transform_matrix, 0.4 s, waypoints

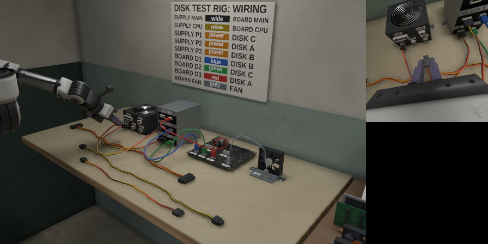R 715 176 93, 71 7 -70, 9 -100 -1, 16. Base. Camera 29 -907 549, 66 67 -34, 71 -70 0
matrix: 0.698 0.088 0.711 0.715 0.058 -0.996 0.067 0.176 0.714 -0.006 -0.700 0.093; gripper: 0.016
base: 0.000 0.000 0.000

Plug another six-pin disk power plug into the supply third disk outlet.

matrix: 0.703 0.063 0.709 0.779 0.042 -0.998 0.048 0.180 0.710 -0.004 -0.704 0.033; gripper: 0.000
